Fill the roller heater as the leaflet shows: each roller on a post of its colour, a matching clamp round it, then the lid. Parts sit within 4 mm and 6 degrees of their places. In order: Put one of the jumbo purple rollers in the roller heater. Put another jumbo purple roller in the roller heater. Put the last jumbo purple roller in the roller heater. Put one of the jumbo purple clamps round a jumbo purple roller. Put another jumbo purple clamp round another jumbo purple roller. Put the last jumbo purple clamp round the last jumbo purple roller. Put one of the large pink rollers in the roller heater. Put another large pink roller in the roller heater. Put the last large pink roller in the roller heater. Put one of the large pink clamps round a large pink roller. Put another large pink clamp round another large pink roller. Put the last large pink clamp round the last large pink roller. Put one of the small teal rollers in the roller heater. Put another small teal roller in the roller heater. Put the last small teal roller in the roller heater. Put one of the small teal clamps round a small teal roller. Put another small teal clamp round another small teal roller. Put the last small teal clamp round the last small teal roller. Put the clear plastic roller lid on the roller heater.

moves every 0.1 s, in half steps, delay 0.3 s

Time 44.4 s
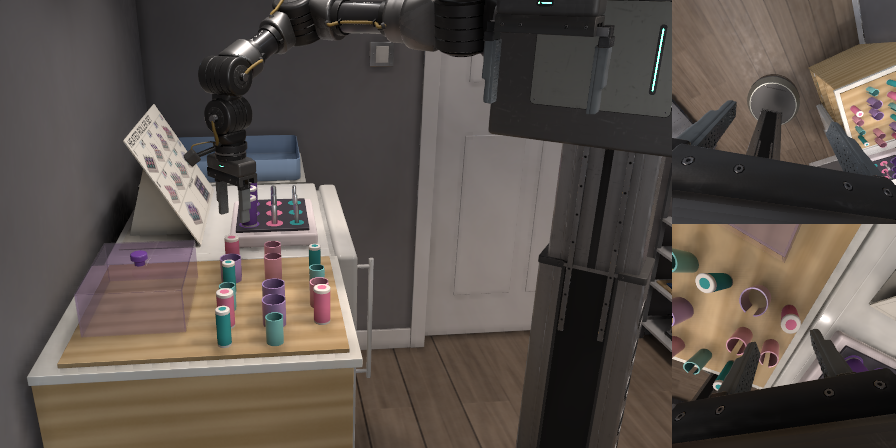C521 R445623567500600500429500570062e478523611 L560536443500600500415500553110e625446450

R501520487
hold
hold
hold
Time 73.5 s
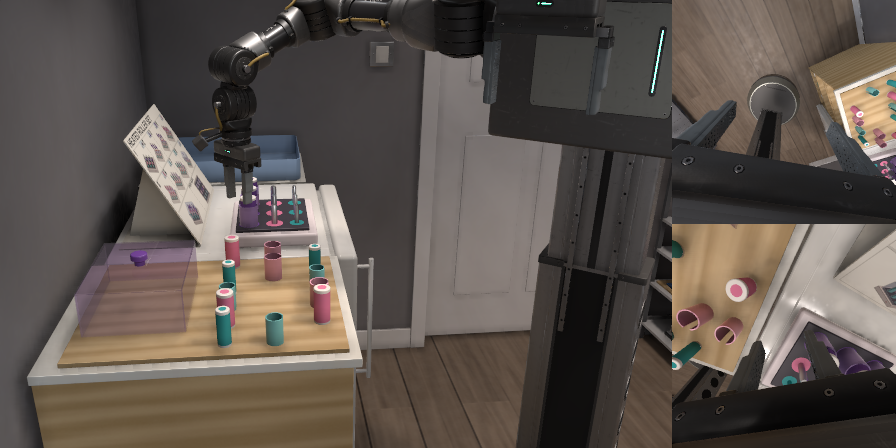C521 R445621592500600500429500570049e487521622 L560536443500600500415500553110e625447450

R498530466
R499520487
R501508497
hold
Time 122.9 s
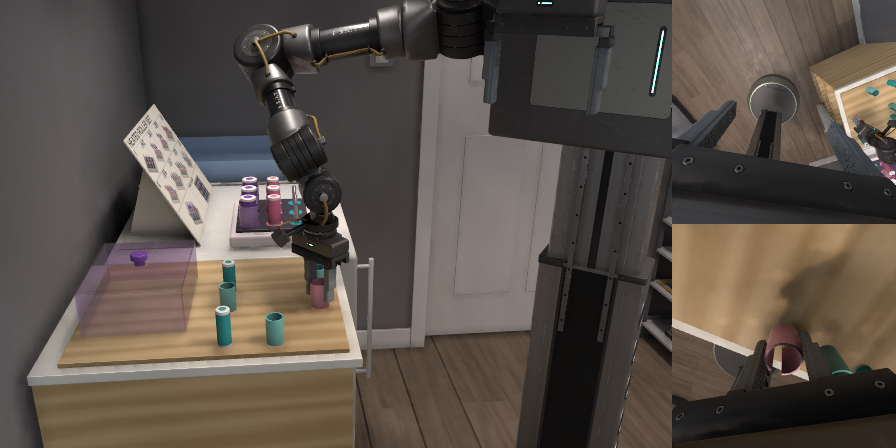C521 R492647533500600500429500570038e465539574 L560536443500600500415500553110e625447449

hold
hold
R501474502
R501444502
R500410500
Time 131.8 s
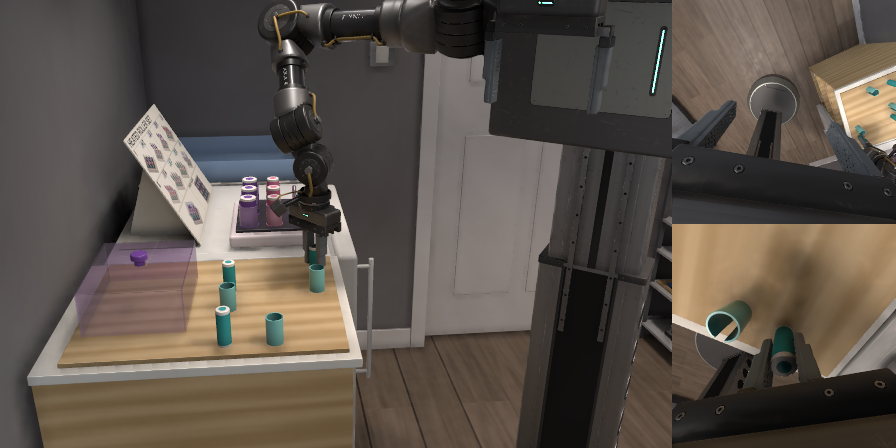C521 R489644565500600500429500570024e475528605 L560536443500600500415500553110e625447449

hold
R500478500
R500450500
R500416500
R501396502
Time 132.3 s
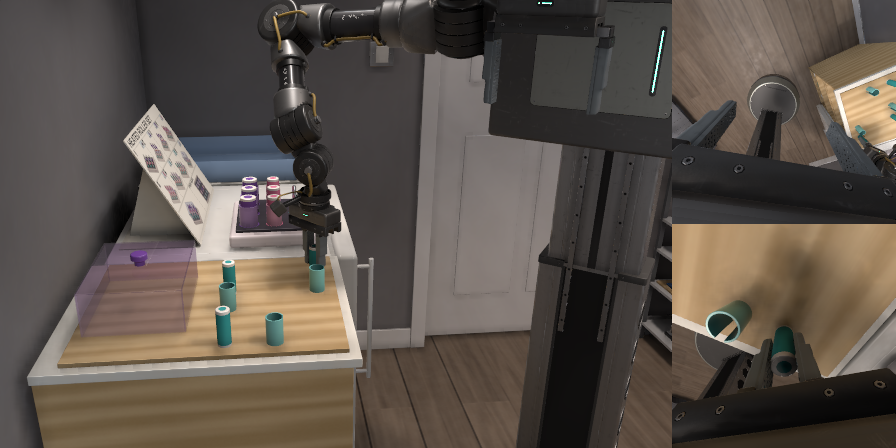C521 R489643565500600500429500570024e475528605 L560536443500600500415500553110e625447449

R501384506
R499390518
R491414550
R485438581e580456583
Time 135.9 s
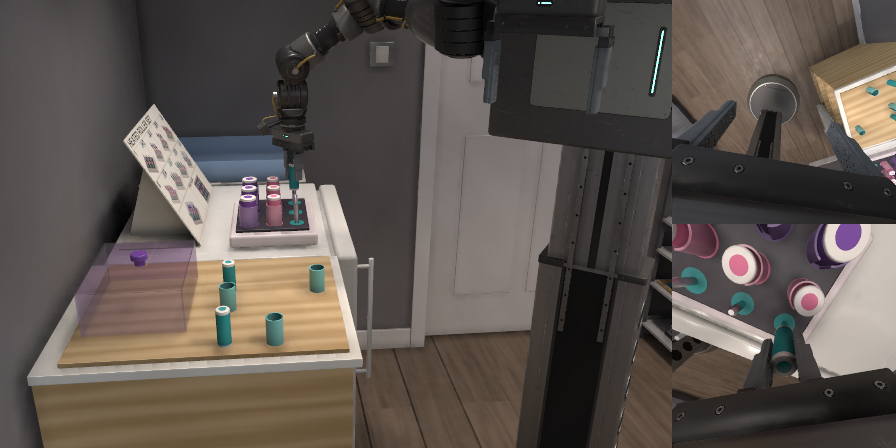C521 R472629656500600500428500570024e519521646 L560536443500600500415500553110e625447449

hold
R502500499
hold
hold
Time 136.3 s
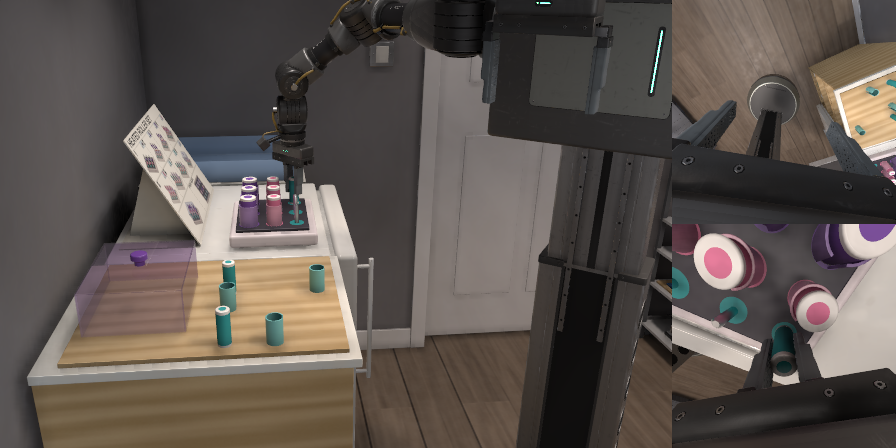C521 R472636656500600500428500570024e518525645 L560536443500600500415500553110e625447449

R500500500500500500518
hold
hold
R502500499
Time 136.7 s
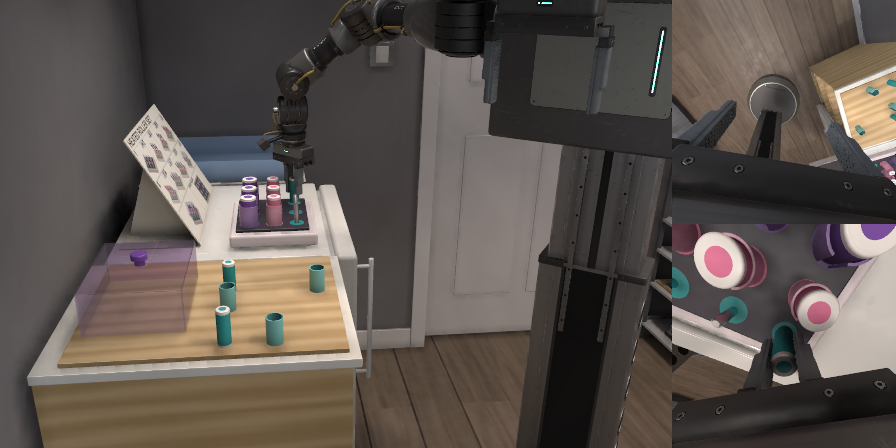C521 R472636656500600500429500570024e518525645 L560536443500600500415500553110e625447449

hold
hold
hold
hold
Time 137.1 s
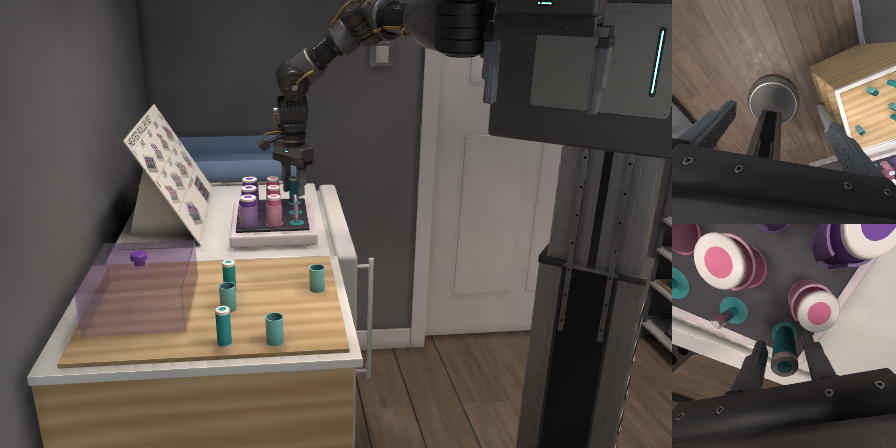C521 R472636656500600500428500570042e518525645 L560536443500600500415500553110e625447449

R500472500e507484506
R499444498e515464509
R497418484
R494412461
R486432428
R477464399
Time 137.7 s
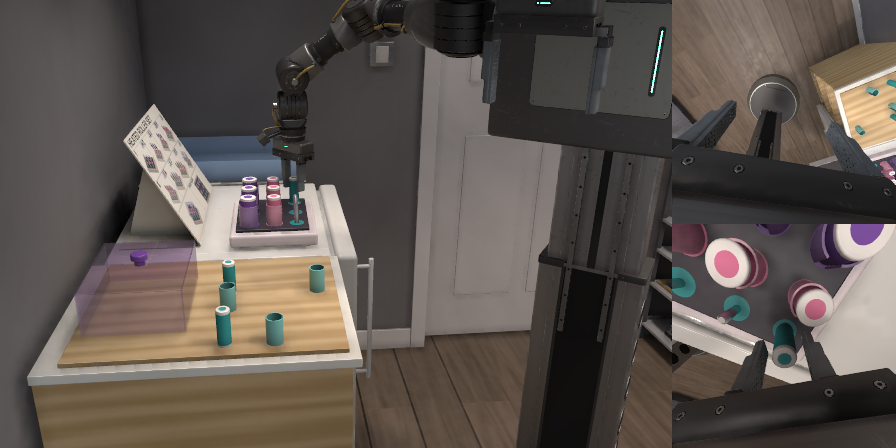C521 R472627655500600500429500570042e521519646 L560536443500600500415500553110e625447449

R472492381
R471504379
R473508379e450520476
R473506379e447524473
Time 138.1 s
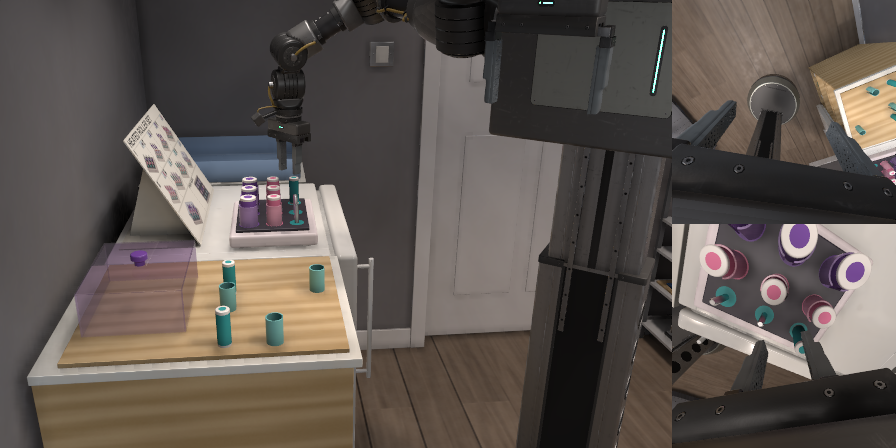C521 R468617638500600500429500570042e518513645 L560536443500600500415500553110e625447449

R476504380
R477506381
R473506379
R473506379
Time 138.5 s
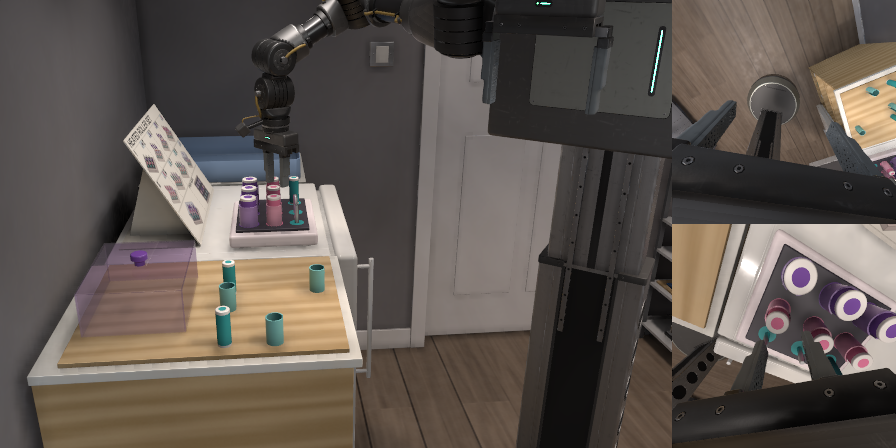C521 R463619617500600500429500570042e508517640 L560536443500600500415500553110e625447449

R473506379
R474506380e428522429
R475506382e430522426
R474506380
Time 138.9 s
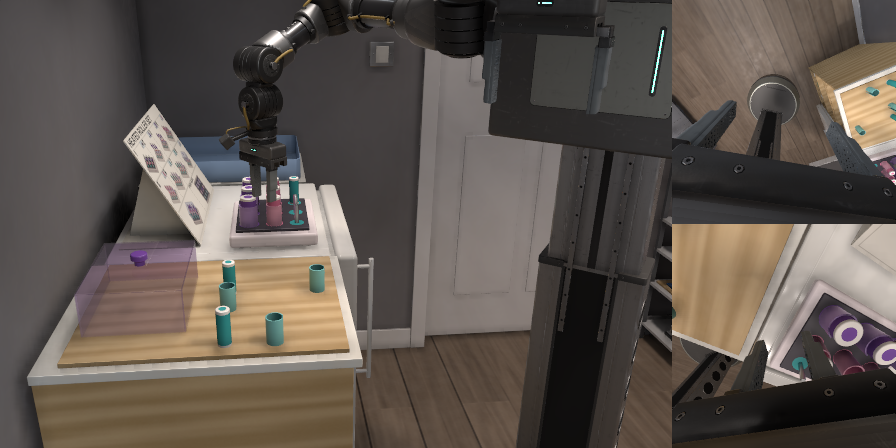C521 R458620593500600500429500570042e493520629 L560536443500600500415500553110e625447449

R476506380
R476506380
R475512384
R478520396
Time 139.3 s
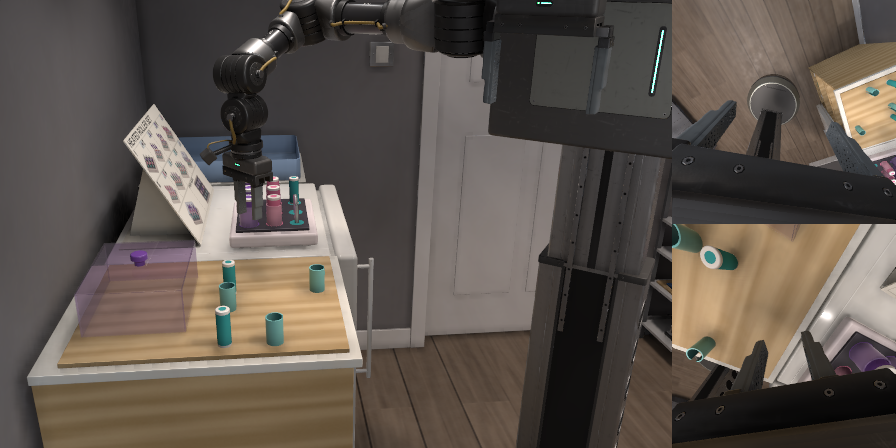C521 R452621570500600500429500570042e479523613 L560536443500600500415500553110e625447449

R485528426
R492532456
R497522484
hold
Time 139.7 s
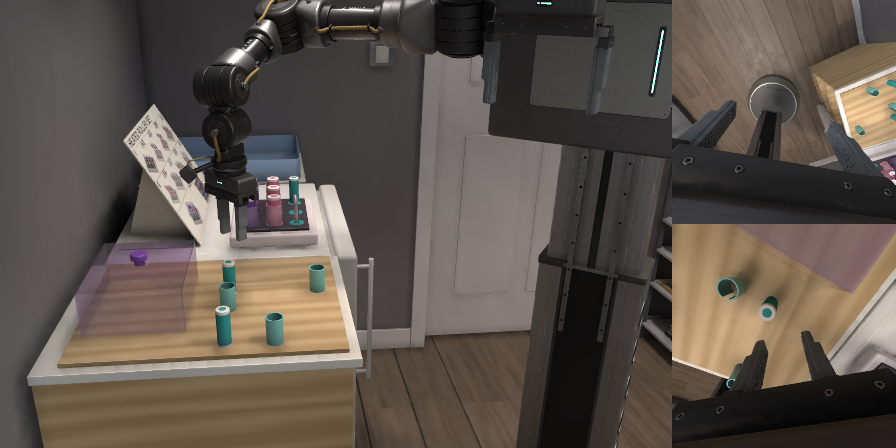C521 R447624548500600500429500570042e470526595 L560536443500600500415500553110e625447449

R501500502
hold
hold
R500522500
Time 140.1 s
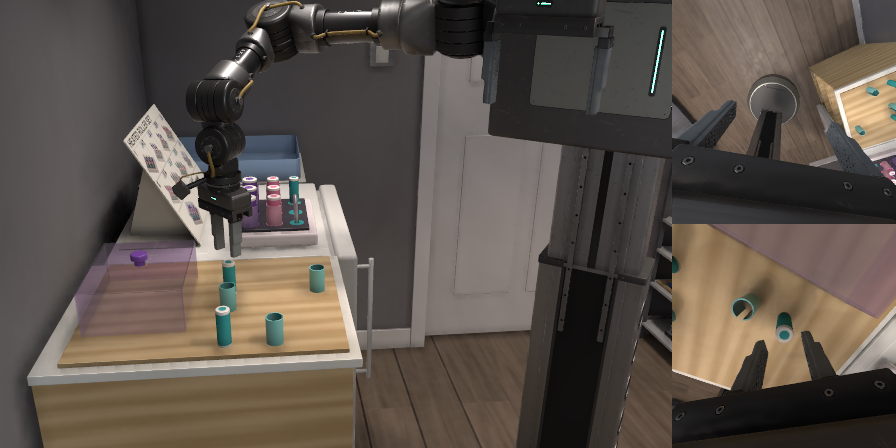C521 R447628545500600500429500570042e469527592 L560536443500600500415500553110e625447449

R500544500
R501564502
R501568502e490518467
R500556500e492516471
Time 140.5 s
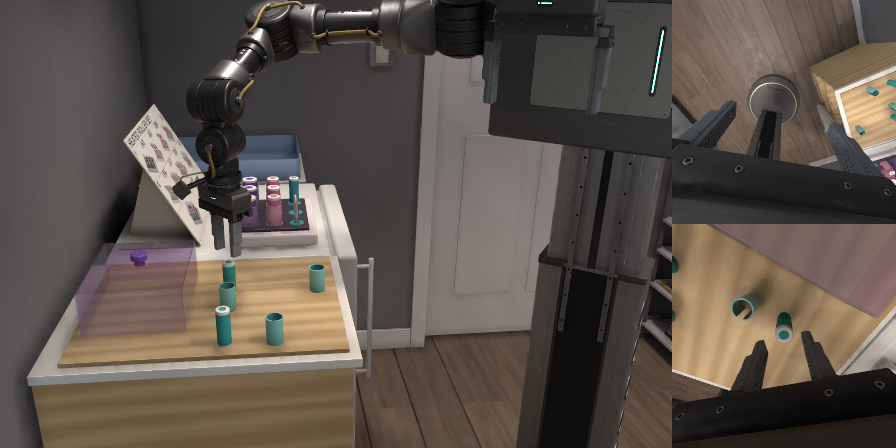C521 R447631544500600500428500570042e468529590 L560536443500600500415500553110e625447449

R499534498498500501460
R500518500500500500460
R501510502500500500462
hold
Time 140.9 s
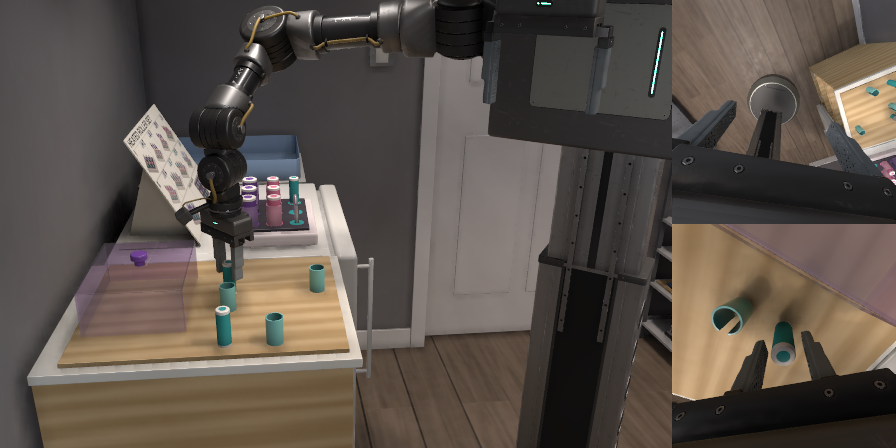C521 R446643544500600500428500570042e467532585 L560536443500600500415500553110e626448450

hold
hold
hold
hold
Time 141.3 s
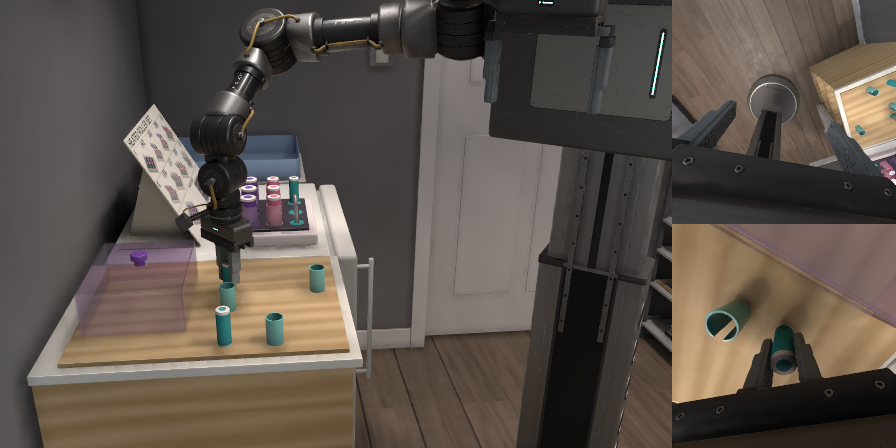C521 R446644545500600500429500570024e467532585 L560536443500600500415500553110e625447450

R500478500
R500448500
R500412500
R503392503
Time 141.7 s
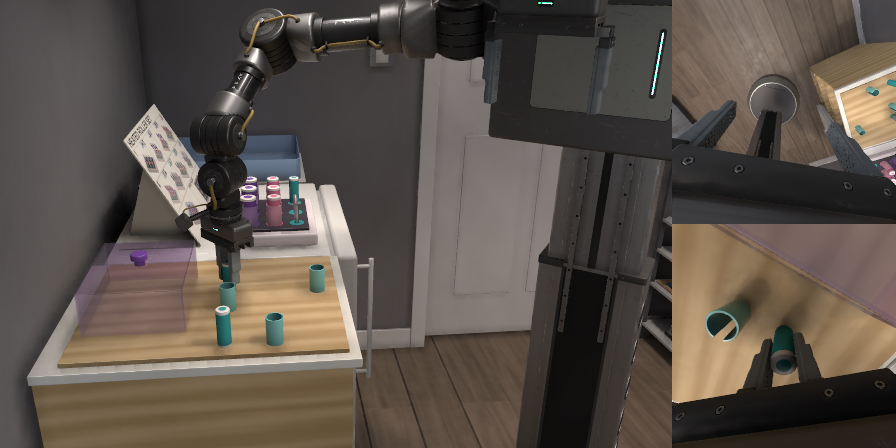C521 R447643545500600500428500570024e467532585 L560536443500600500415500553110e625448450

R506382508
R507386521
R514412553
R524442585
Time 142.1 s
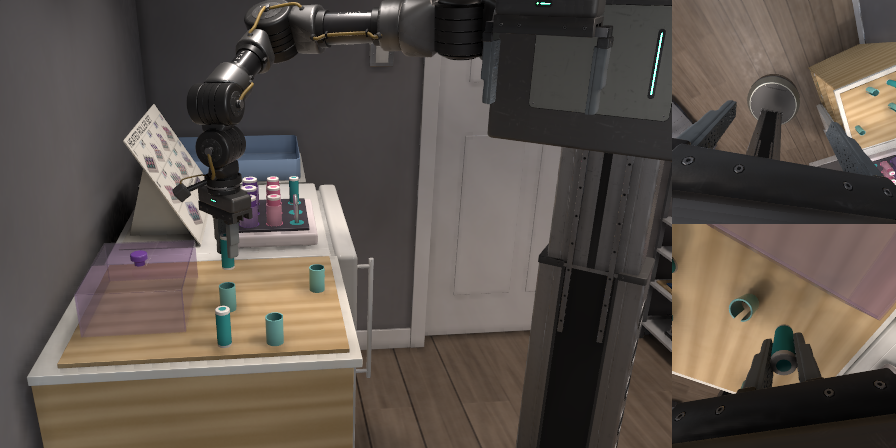C521 R447624545500600499429500570024e470526594 L560536443500600500415500553110e625448450

R531472611
R534490618e560484598
R535498620e568468590
R535498616e568456580
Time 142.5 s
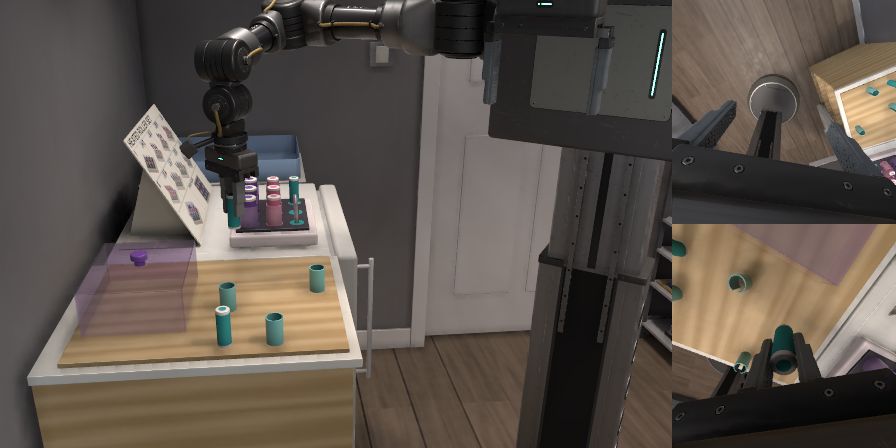C521 R451611559500600500428500570024e478524610 L560536443500600500415500553110e625448450

R535498616e573460577
R533498615
R533498616
R534500618
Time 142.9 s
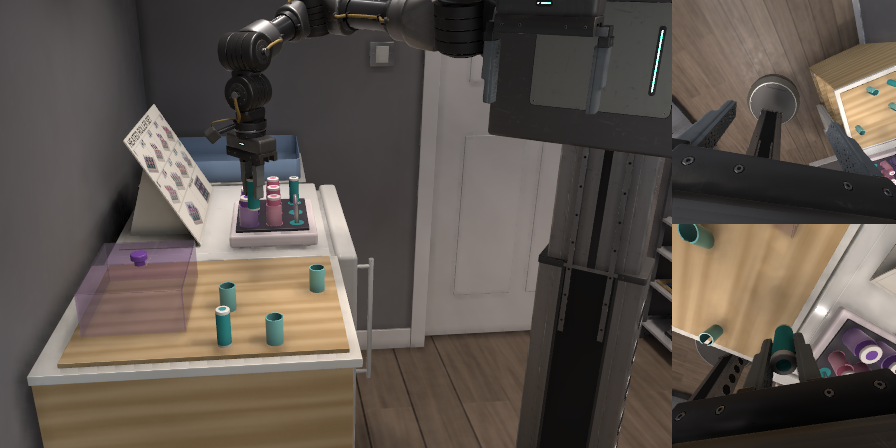C521 R458610583500600500428500570024e491517627 L560536443500600500415500553110e625447449

R534500618e578480553
R534500618e578484549
R533500616e572486540
R533502615e570488535
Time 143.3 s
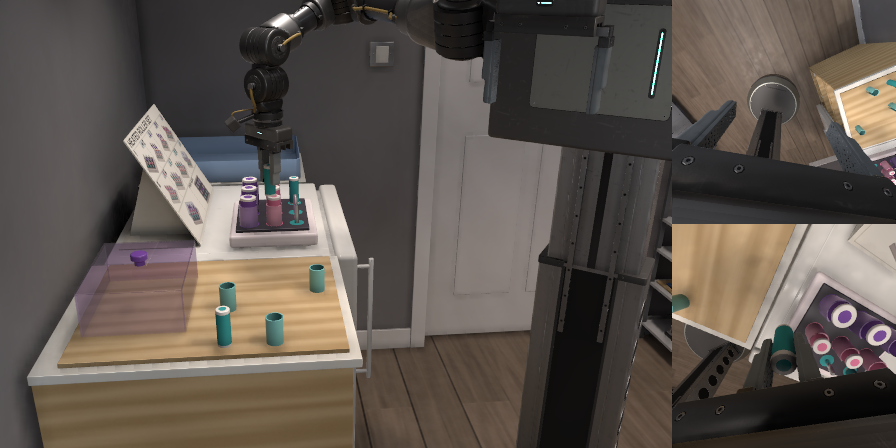C521 R465610606500600500428500570024e507512638 L560536443500600500415500553110e625447450

R533506610
R528514599
R520526570
R511532539
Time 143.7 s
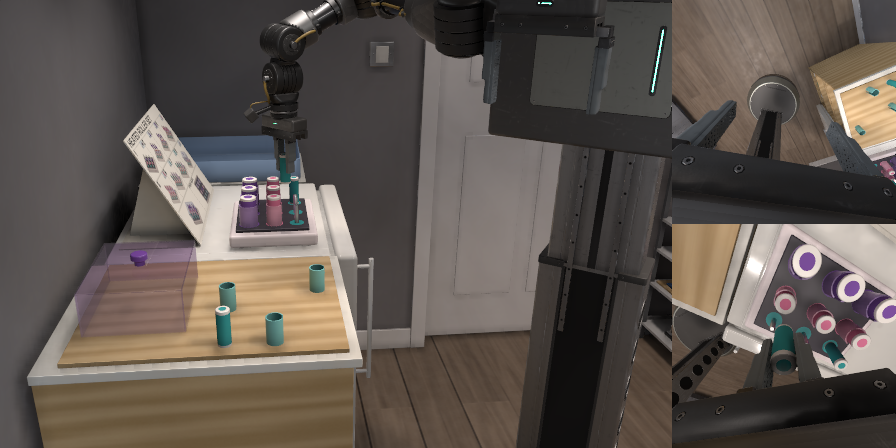C521 R471611628500600499428501570024e521510646 L560536443500600500415500553110e625447449

R504524514
hold
hold
hold
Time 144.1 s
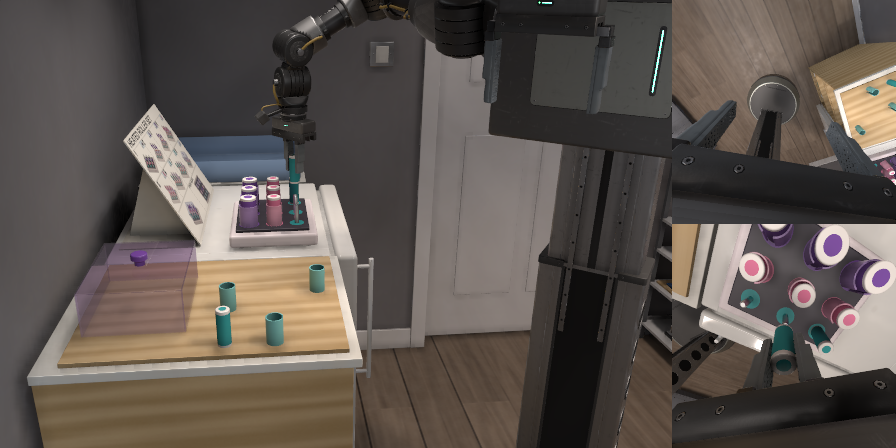C521 R474616638500600500428500570024e524511647 L560536443500600500415500553110e625447449

hold
hold
R500514500
R500526500
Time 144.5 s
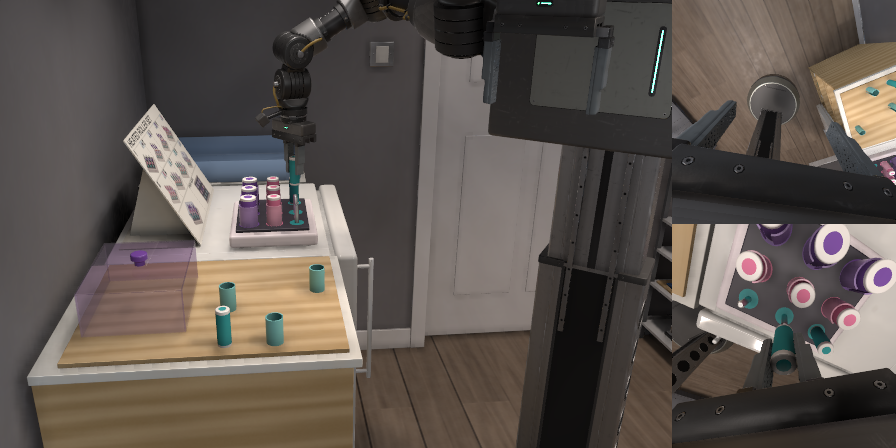C521 R474616638500600500429500570024e524511647 L560536443500600500415500553110e625447449

R500532500
R501530502
R500528500
R502530499
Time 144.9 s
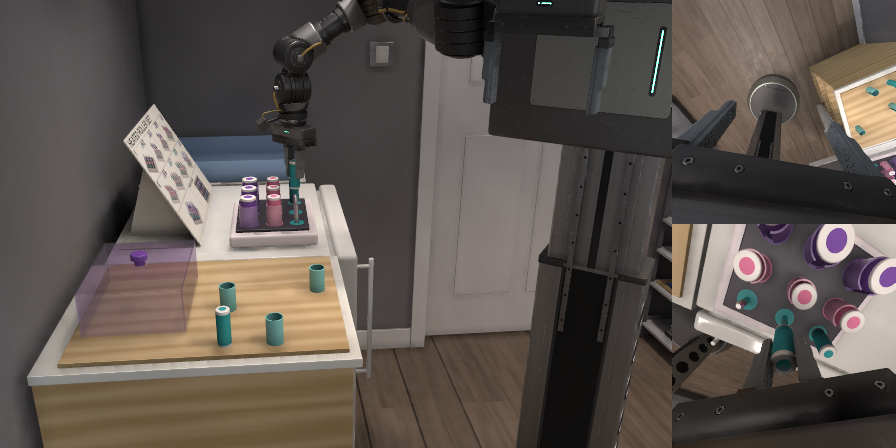C521 R474621638500600500429500570024e523514647 L560536443500600500415500553110e625447449

R502544499
R500556500
R500552500
R500536500
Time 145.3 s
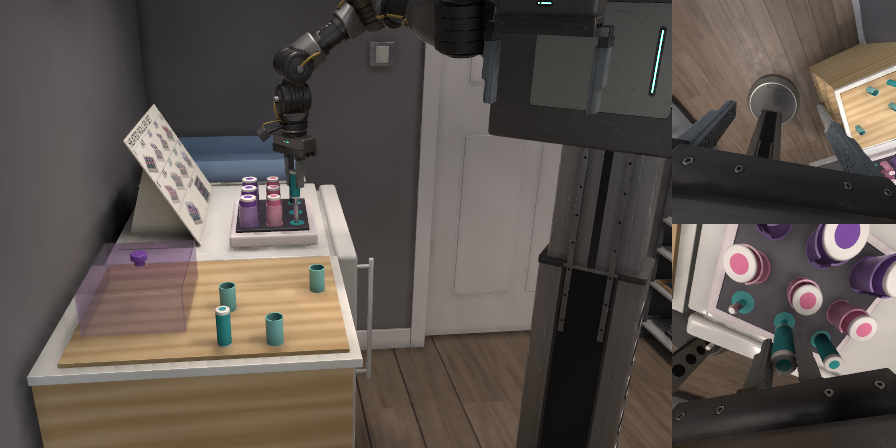C521 R474627639500600500429500570024e521518646 L560536443500600500415500553110e625447449

R500518500
hold
hold
hold
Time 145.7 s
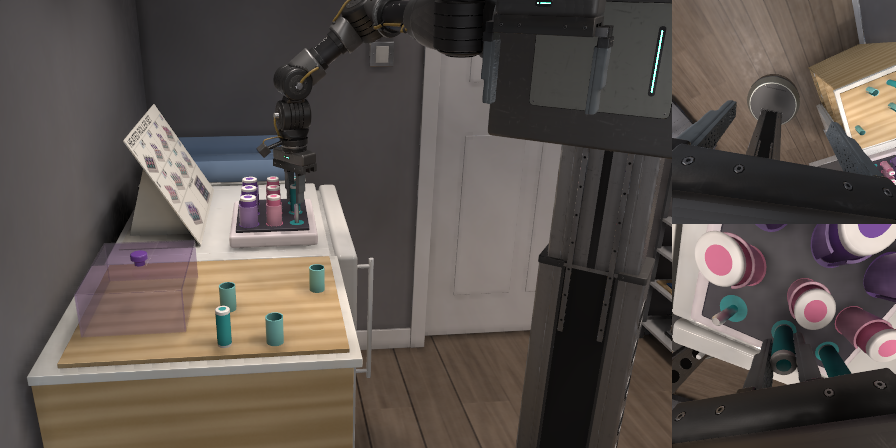C521 R474635639500600500429500570024e519523646 L560536443500600500415500553110e625447449

hold
R500500500500500500518
hold
hold
hold
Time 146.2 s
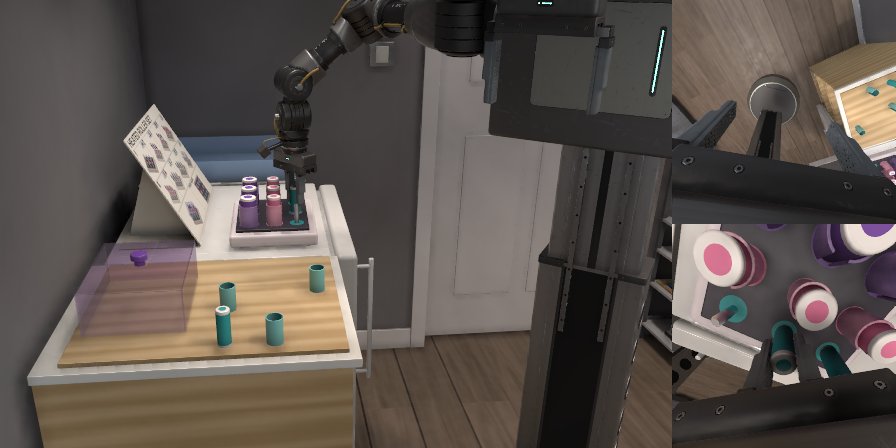C521 R474635638500600500429500570024e519523646 L560536443500600500415500553110e625447449

hold
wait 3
R502472499e513486505
R500444496
R497416479
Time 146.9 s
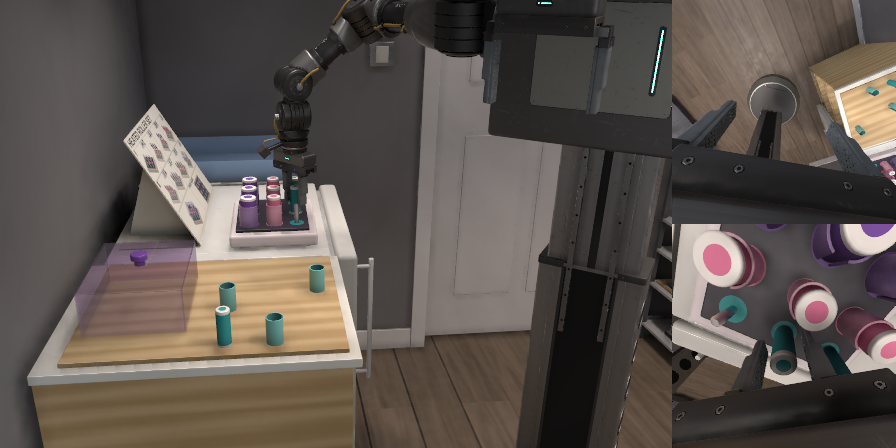C521 R474635638500600500429500570042e519524646 L560536443500600500415500553110e625447449

R494410457
R490434422
R484468393
R480494375e446512476
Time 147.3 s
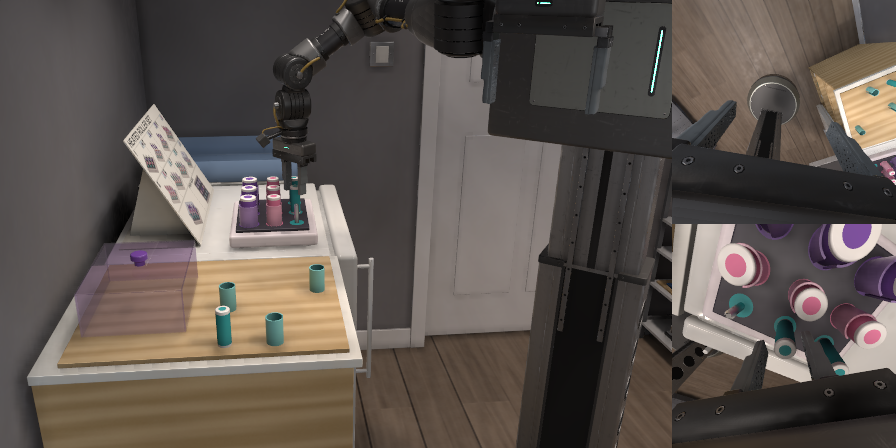C521 R474622635500600500429500570042e521515646 L560536443500600500415500553110e625447449

R478504374e436524469
R480506374
R483506376
R484502374
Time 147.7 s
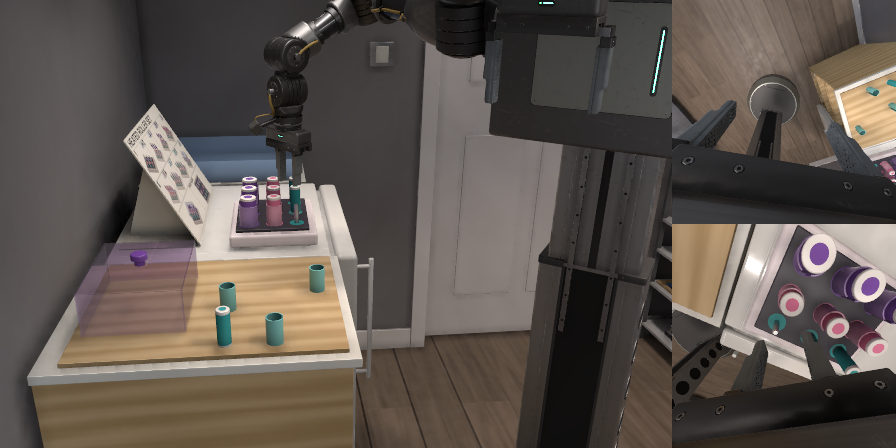C521 R471618615500600500429500570042e512515642 L560536443500600500415500553110e625447449

R481504373
R480504374e416524428
R480506374
R481506377
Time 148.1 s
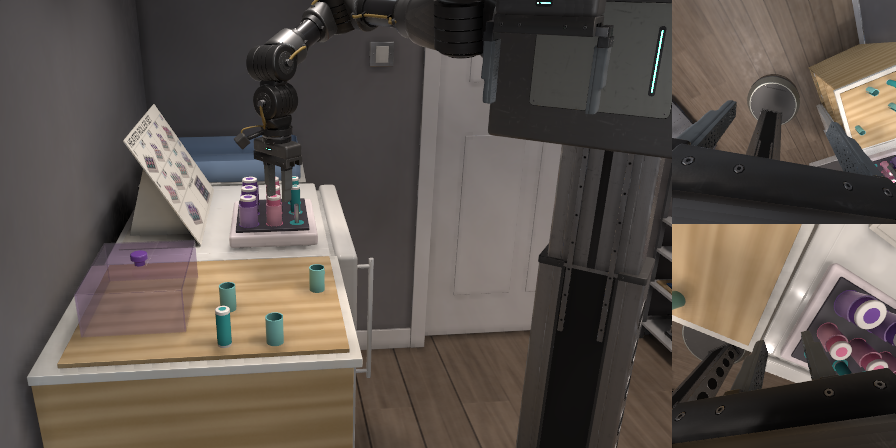C521 R467619591500600500429500570042e496519631 L560536443500600500415500553110e625447449

R483504376
R483504376
R483504376
R482504375
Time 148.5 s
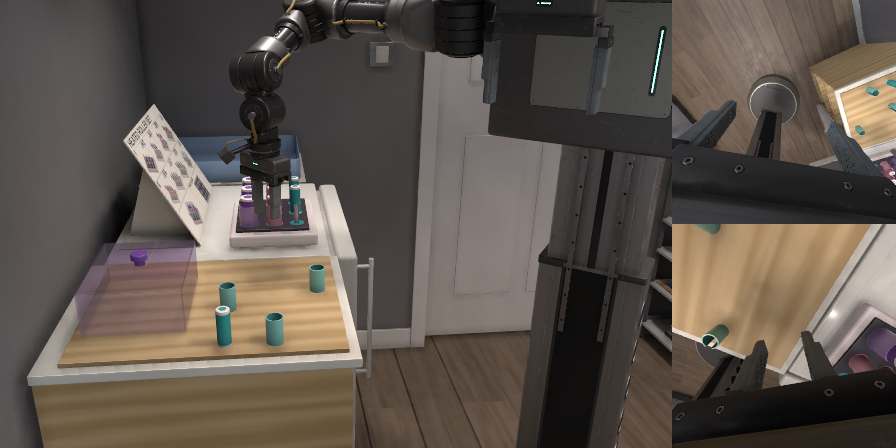C521 R462620566500600500429500570042e480523614 L560536443500600500415500553110e625447449

R482504375
R482504375e460510384
R483506376e468506383
R480504375
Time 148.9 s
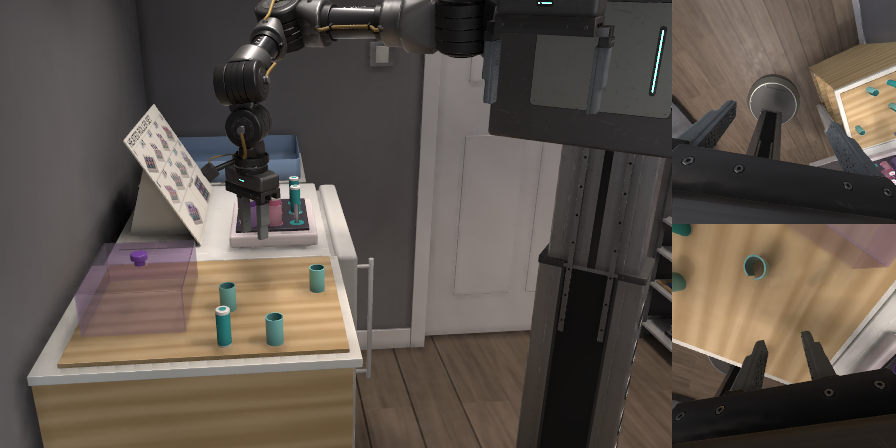C521 R458621539500600500429500570042e469526592 L560536443500600500415500553110e625447449

R483504376
R483510381
R485518391
R489528420
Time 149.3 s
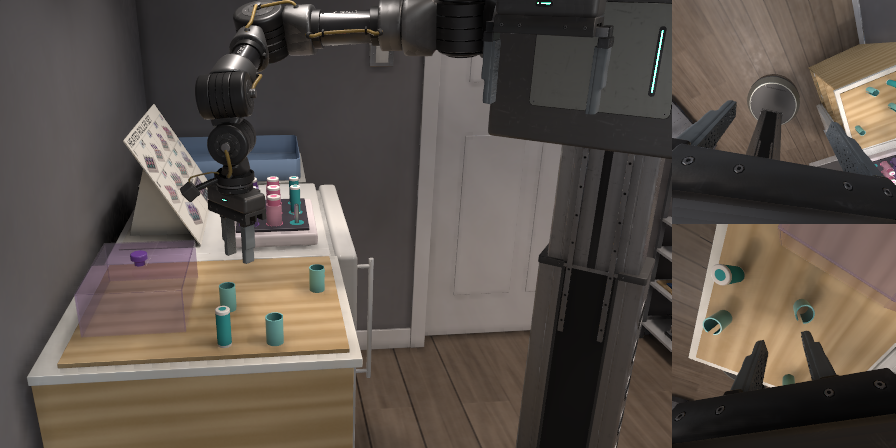C521 R454622517500600500429500570042e463528568 L560536443500600500415500553110e625447449

R494532452
R496522482
R498508496
hold
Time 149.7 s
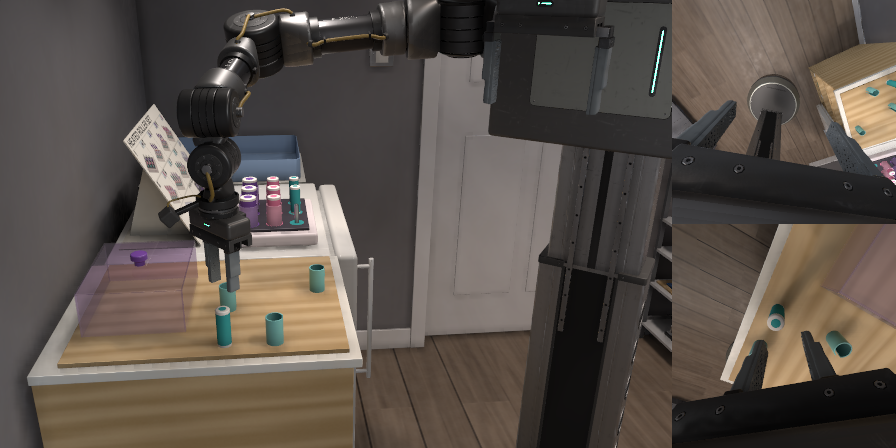C521 R452626498501600500429500570042e463532550 L560536443500600500415500553110e625447449

hold
hold
R501522502
R501544502e504516494
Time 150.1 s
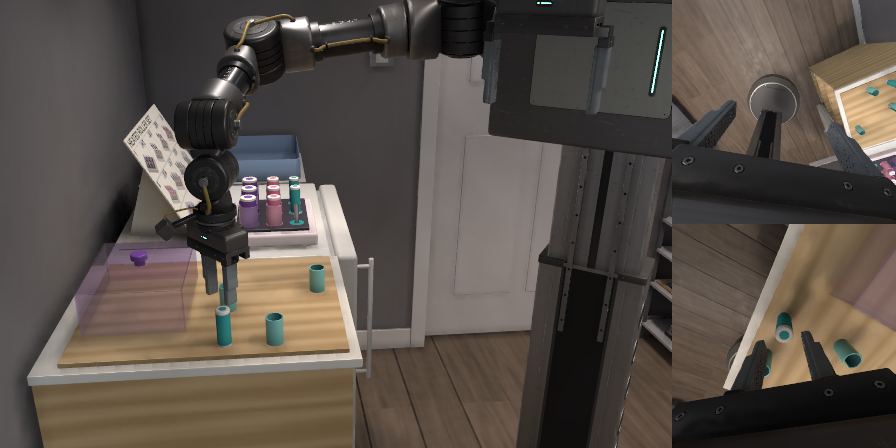C521 R451628497500600500429500570042e464532550 L560536443500600500415500553110e625447449

R502564504e505528482
R500568500
R500556500
R500538500498500501460
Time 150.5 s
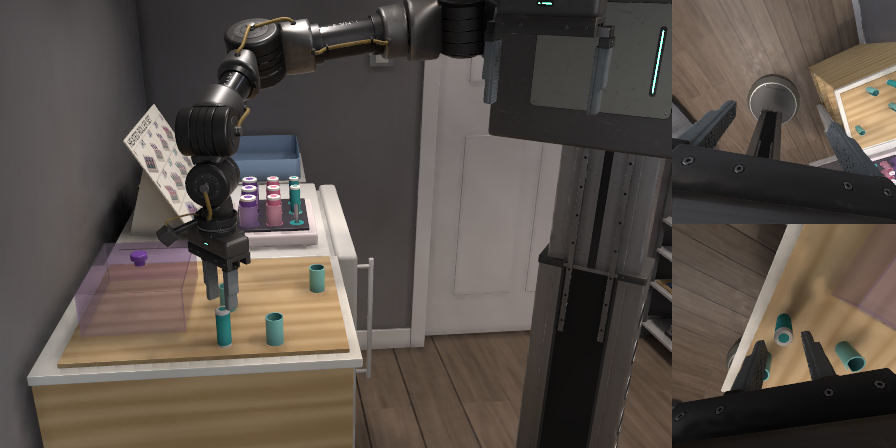C521 R451635497500600500429500570042e464535548 L560536443500600500415500553110e625447449

R502518499498500501460
R501510502500500500460
hold
hold
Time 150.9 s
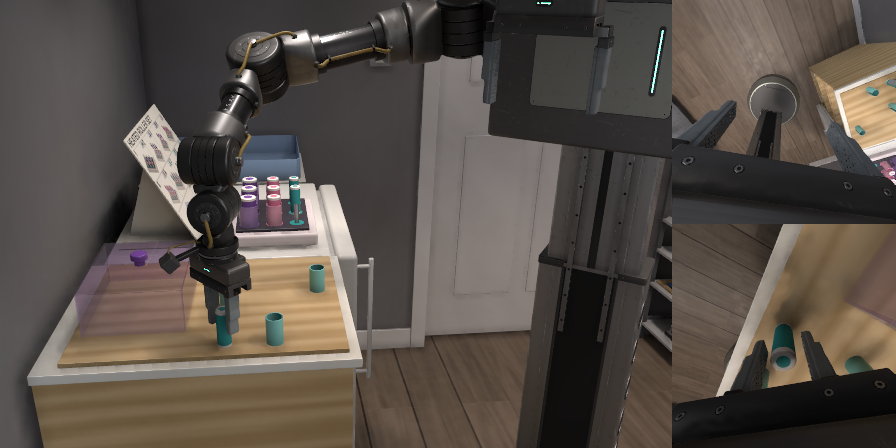C521 R451644497500600500429500570034e465540546 L560536443500600500415500553110e625447449

hold
hold
hold
R500476500
R500446500
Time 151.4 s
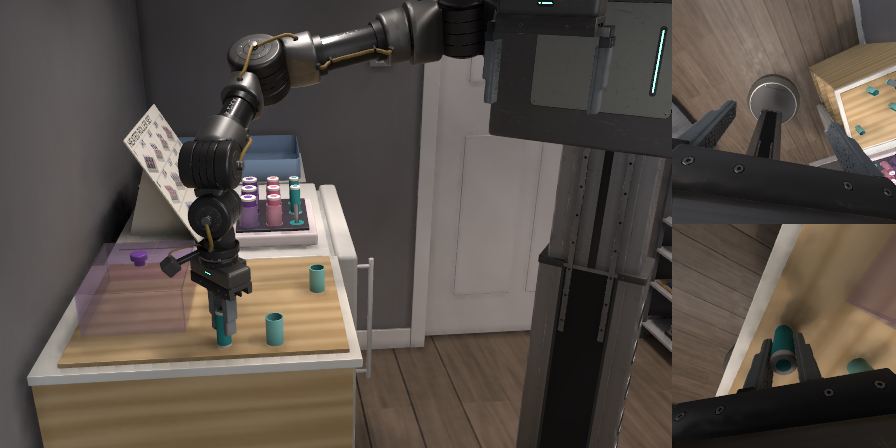C521 R451644497500600500428500570024e465541546 L560536443500600500415500553110e625447449

R500408500
R503388503
R503378512e490436537
R505384526e492430543
